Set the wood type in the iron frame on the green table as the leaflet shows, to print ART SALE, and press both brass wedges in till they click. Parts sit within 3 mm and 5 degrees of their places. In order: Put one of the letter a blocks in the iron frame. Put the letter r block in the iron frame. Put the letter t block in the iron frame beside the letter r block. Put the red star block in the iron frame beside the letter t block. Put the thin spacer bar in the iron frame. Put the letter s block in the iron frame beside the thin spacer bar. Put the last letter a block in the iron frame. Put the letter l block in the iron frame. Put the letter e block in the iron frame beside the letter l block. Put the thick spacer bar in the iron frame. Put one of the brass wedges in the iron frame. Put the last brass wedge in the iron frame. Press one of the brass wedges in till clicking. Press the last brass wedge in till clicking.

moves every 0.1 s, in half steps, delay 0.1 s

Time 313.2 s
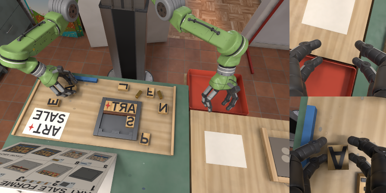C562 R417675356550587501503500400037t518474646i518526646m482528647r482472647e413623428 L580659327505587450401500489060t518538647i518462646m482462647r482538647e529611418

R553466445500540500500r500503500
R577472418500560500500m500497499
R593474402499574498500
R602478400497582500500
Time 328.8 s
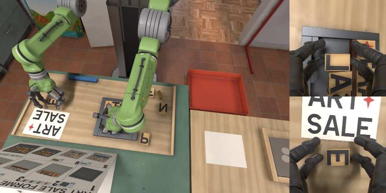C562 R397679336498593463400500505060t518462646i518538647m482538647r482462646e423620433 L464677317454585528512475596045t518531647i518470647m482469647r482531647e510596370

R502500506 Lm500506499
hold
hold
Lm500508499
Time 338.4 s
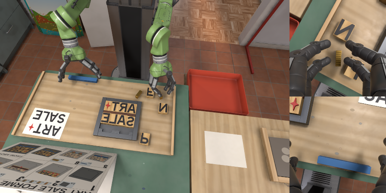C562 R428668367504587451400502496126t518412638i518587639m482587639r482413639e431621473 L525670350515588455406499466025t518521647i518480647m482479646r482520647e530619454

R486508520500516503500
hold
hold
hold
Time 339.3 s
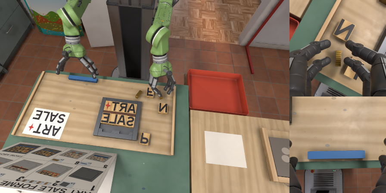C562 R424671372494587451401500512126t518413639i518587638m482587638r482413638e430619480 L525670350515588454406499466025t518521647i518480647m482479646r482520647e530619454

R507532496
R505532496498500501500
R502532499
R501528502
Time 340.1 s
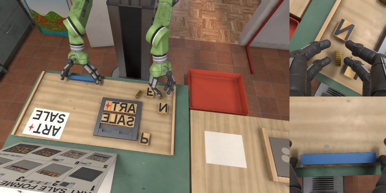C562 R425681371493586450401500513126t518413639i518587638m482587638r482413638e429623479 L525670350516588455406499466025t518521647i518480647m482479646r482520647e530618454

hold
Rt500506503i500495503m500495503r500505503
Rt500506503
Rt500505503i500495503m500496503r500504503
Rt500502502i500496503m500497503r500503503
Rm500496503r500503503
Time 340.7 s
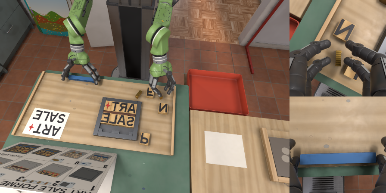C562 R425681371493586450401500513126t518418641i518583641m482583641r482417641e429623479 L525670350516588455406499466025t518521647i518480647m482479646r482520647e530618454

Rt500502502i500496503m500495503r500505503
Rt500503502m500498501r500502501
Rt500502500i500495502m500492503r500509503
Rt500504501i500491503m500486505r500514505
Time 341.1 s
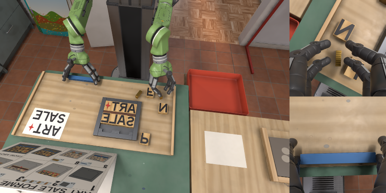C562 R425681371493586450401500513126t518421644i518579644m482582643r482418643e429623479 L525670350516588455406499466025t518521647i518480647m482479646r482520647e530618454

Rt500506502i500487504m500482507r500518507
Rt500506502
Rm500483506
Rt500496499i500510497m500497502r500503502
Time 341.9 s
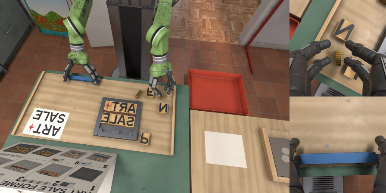C562 R425681371493586450401500513126t518423645i518576645m482582643r482418643e429623479 L525670350516588455406499466025t518521647i518480647m482479646r482520647e530618454

Rm500492504r500508504
R500500500m500491504r500509504e500506500
R500498500
R500490500m500490504r500510504
R500478500m500489504r500511504
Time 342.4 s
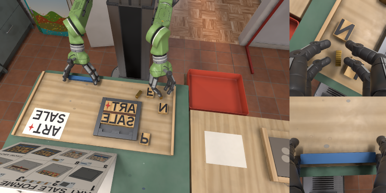C562 R425681371493586450401500513126t518423645i518578645m482581643r482419643e429624479 L525670350515588455406499466025t518521647i518480647m482479646r482520647e530619454

R502460499m500489505
R503446495m500488505r500512505
R513446484m500487505
R525460465r500513505
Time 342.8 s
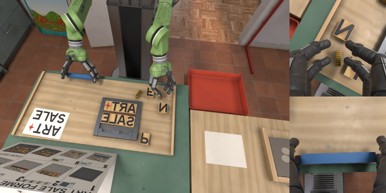C562 R425674371493586450401500513126t518423645i518578645m482581643r482420643e429623479 L525670350516588455406499466025t518521647i518480647m482479646r482520647e530619454

R542470441m500486505
R554476422r500515506
R565476410m500485506
R568480408r500516506
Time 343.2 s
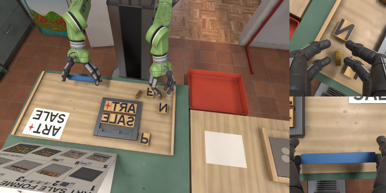C562 R433667360493586450401500513126t518423645i518578645m482580643r482419643e427624467 L525670350516588454406499466025t518521647i518480647m482479646r482520647e530619454

R570484406m500484506
R568490408m500483506r500517506
R568494408r500517507
R568502408m500482507r500518507
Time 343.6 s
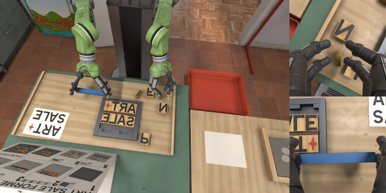C562 R447664340493587451401499513126t518423645i518578645m482580643r482420643e431624444 L525670350516588455406499466025t518521647i518480647m482479646r482520647e530619454

R568508408m500482507r500519507
R567514409m500481507
R564518411r500520507
R561520417m500480507
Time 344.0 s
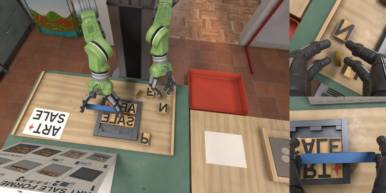C562 R461666321493587451401499513126t518423645i518578645m482580643r482420643e439621424 L525670350516588455406499466025t518521647i518480647m482479646r482520647e530619454

R549518434r500521507
R533512456m500479507r500522507
R516508479m500478507
Rr500522507
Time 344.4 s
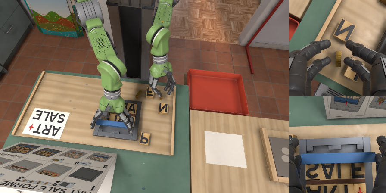C562 R472669306493587451401499513126t518423645i518578645m482580643r482420644e447616409 L525670349516588455406499466025t518521647i518480647m482479646r482520647e530619454

R498502501m500477508r500523508
Rm500477508
Rm500476508r500524508
Rm500475508
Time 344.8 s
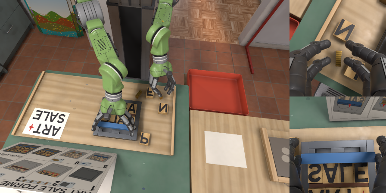C562 R472670305493586450401500513126t518423645i518578645m482580643r482420644e447616408 L525670350515588455406499466025t518521647i518480647m482479646r482520647e530619454

Rr500525508
Rm500474508
Rr500526508
R500504503501498502500m500473508 L497508500500500497500t500499500i500502499m500501500r500499500
R501518502500498506500r500527508e502496496 L496524495500504497500t500495498i500508497m500506498r500493498e499520490
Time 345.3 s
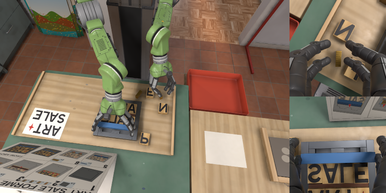C562 R472670305493586450401500513126t518423645i518578645m482580644r482420644e447616408 L525670350516588455406499466025t518521647i518480647m482479646r482520647e530619454

R500528500501498507500m500472508e504494499 L498534494502504499500t500498500i500502500m500502500r500498500e498526491
R500524500r500528508 L499536498t500498499i500503499m500503499r500497499
R501512504m500471508r500529508 L498528501t500495499i500506498m500506498r500494498
R502506514 L498520504t500501501i500498501m500499501r500502501
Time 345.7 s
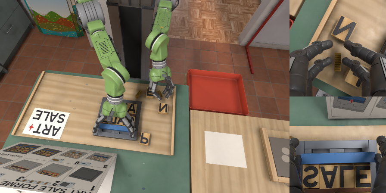C562 R473675305491587451401496511126t518423645i518578645m482580644r482420644e448615407 L525678348516588455405501468015t518516645i518485645m482484645r482515645e530623453

R499502517m500470508 L498510504t500502501
R499504511r500530508
R503504503m500470508
R506504500m500469508r500531508
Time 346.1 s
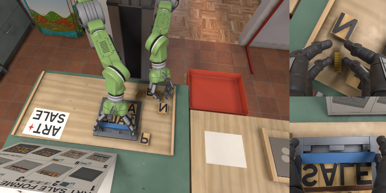C562 R473676307491586451401496512126t518423645i518578645m482580643r482420644e448616409 L525679349516588455405500468020t518518646i518482647m482482647r482517647e530623453

R506504500499500498500r500531508 Lr500502500
R501504502499500496500m500468509r500532508
R498504504499500493500m500467509
R495504504m500466509
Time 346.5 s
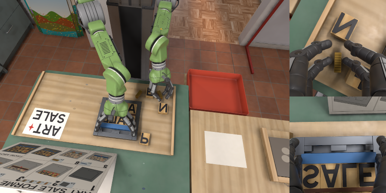C562 R474677307492587450401498512126t518423645i518578645m482581643r482421644e448617408 L525679349515588455405500468021t518518646i518482647m482482647r482518646e530623453

Rm500465509 Lr500502501
Rm500464509r500532508
hold
Rm500463509
hold
Rt500493496i500506496m500470507r500526506 Lt500495500i500505500m500505500r500495500
Rt500488492i500512492m500478505r500518504
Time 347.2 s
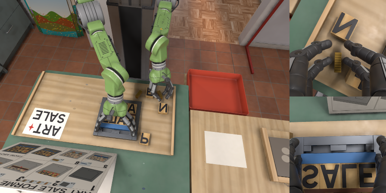C562 R473678307494587450401500512126t518423645i518578645m482580643r482421644e447617409 L525679349515588455405500468020t518518646i518482647m482482647r482518647e530623453

Rt500488492i500512491m500482503r500514502 Lt500495500i500505500m500505500r500494500
Rt500493495i500508494m500485503r500513502 Lt500498499i500505498m500504498r500495498
Rm500487503r500511502 Lt500493497i500512495m500512495r500488495
Rm500490503r500509503 Lt500488494i500518491m500519491r500481491
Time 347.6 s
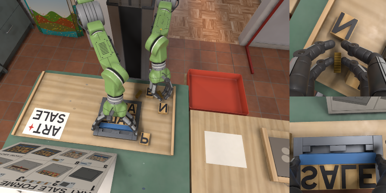C562 R473678307493587450401500512126t518410636i518590636m482579641r482420640e447617409 L525680349516588455405500468008t518512646i518489646m482486646r482513647e530623453

Rm500492503r500507503 Lt500487494i500518491m500522489r500478489
Rm500494502r500505502 Lt500493497i500509496m500518492r500482492
Rm500496501r500503501 Lt500501500i500499500m500508497r500492497
Rm500498501r500501501 Lt500505501i500494502m500503499r500497499
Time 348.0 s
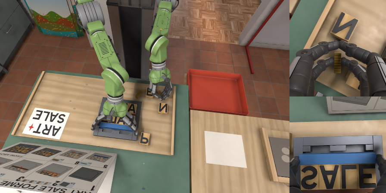C562 R473678307493587450401499512126t518409636i518590636m482580641r482419640e447617409 L525679349516588455405500468000t518507644i518496643m482488646r482512646e530623453

R500492503m500500501r500499500 Lt500504501i500495502
R500482503m500502500r500498500 Lt500500501i500500501m500507497r500493497
R497470503m500503499r500496499 Lt500492497i500511495m500516493r500483493
R494458505m500506497r500494497 L498496501t500485493i500520489m500525487r500475487
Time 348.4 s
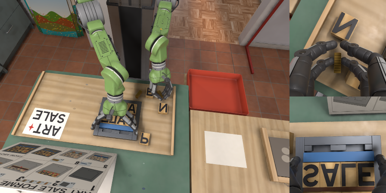C562 R473676307494587450401499512126t518409636i518590636m482582640r482417640e447617409 L525679349516588455405500468002t518510645i518492644m482487646r482513646e530623453

R479454510499498498500m500508496r500494497 L498490501t500488494i500516491m500524488r500476488
R457454521499496498500r500495497 L498480501t500496498i500506497m500515493r500485493
R429456534502492499500m500504498 L498466501500502500500t500504501i500496502m500505499r500495498
R407452545500490500500 L494454500500504500500t500505501i500494502m500503499r500497499
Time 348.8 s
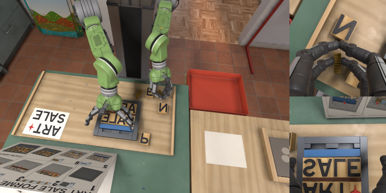C562 R467667310495586450400500510126t518409636i518590636m482589637r482410636e444616413 L525677348516588455405500468000t518507644i518496643m482488645r482512646e530623453

R392456552500488500500 L482454491500514500500t500504501
R386464555501486502500 L464462476499530498500t500496499i500505498m500512495r500488495
R385474553501486502500 L443472461500550500500t500489495i500515492m500521490r500479490
R387486552501488502500 L425476446500568500500t500486493i500519490m500525487r500475487
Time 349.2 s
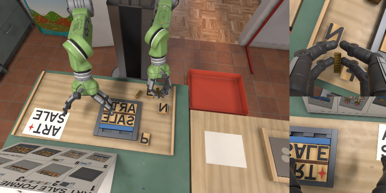C562 R446659320500586449400500500126t518409636i518590636m482590636r482410636e434618425 L520669345509588453402501483000t518509644i518494643m482487646r482513646e529621451

R392498550503488500500 L416478438500578500500t500492496i500511494m500521490r500479490
R400506549503490500500 L410480437500584500500t500499500i500501500m500511496r500489496
R419508540500492500500 L408486439501584502500t500505502i500493503m500503499r500497499
R444508530500494500500 L410490440501584502500t500505502
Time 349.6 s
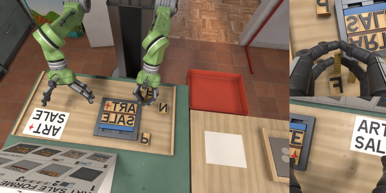C562 R423659331505586450400501491126t518409636i518590636m482590636r482410636e428620437 L499665331480588457410501544000t518509644i518494643m482487646r482513646e526622432

R467504517 L411496439500584503500
L411502439500584503500t500495498i500507497m500513495r500487495
L413510441500584503500t500487494i500517491m500522489r500478489
L413516441501586502500t500486493i500520490m500525487r500475487
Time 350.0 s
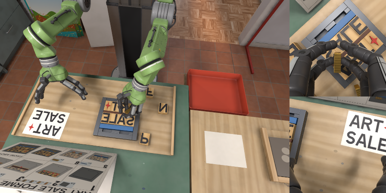C562 R419659333506586450401501490126t518409636i518590636m482590636r482410636e427620439 L480666319460588476450500587000t518507643i518495642m482488646r482512646e521618409

L417518442500582500500t500493496i500511494m500521490r500479490
L421518447498576501500t500501500i500501500m500511496r500489496
L437516459498562501500t500506502i500493503m500503499r500497499
L457510474498542501500
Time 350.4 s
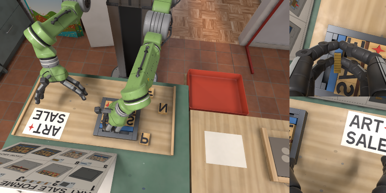C562 R419659333506587450400501490126t518409636i518590636m482590636r482410636e427620439 L465669309453588499497499600000t518509644i518495642m482488646r482513646e514611388

L477504488498524501500t500500501i500499501m500508497r500492497
L493500498t500491496i500511494m500518492r500482492
Lt500485493i500520489m500525487r500475487
Li500516491
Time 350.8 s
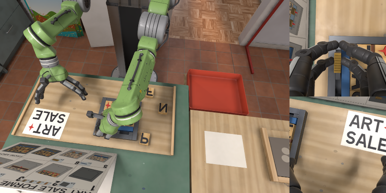C562 R419659333506587450401501490126t518409636i518590636m482590636r482410636e427620439 L460670306453588506512500599000t518508643i518495642m482488646r482512646e510604377

Lt500496498i500506498m500516493r500484493
Lt500504501i500496502m500506498r500494498
Lt500506502i500493503m500503499r500497499
hold
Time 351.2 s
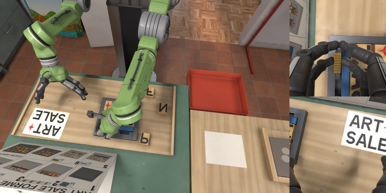C562 R419659333506587450401501490126t518409636i518590636m482590636r482410636e427620439 L461671306453588506512500599000t518509644i518494643m482487646r482513646e510604377

Lt500498500i500501500m500509497r500491497
Lt500490496i500513494m500518492r500481492
Lt500485493i500520489m500525487r500475487
Rt500503503i500497502m500496503r500502502 L500498503i500516491
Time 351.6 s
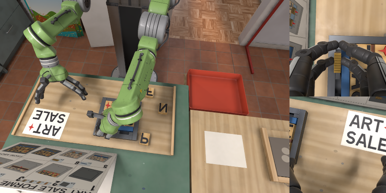C562 R419659333506587450401501490126t518409636i518590636m482590636r482410636e427620439 L461671306453588506512500599000t518507643i518495642m482488646r482512646e510605377

Rt500509506i500492506m500491506r500508506 L491502502500500497500t500496498i500506497m500516493r500484493
Rt500513508i500488508m500487508r500512508 L486506502t500504501i500496502m500506498r500494498
Rt500513508i500488508m500487508r500513508 L491506502501500507500t500506502i500493503m500503499r500497499
Rt500509505i500488506m500488505r500513506 L501504502502500514500
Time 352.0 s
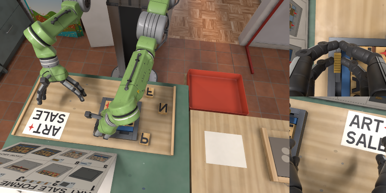C562 R419659333506587450401501490126t518420643i518582642m482580643r482418642e427620439 L458672306454588506512500599000t518509644i518494643m482487646r482513646e509604376

Rt500507502i500488503m500489502r500512503 L507508502500500513500t500496499i500505498m500513495r500487495
Rt500506501i500488502m500489501r500510502 L505510503t500487495i500517492m500522490r500478490
Rt500505500i500489500m500488500r500511500 L505510509t500486493i500519490m500525487r500475487
Rt500505500i500488500m500488500r500512500 L503504513t500492496i500511494m500521490r500479490
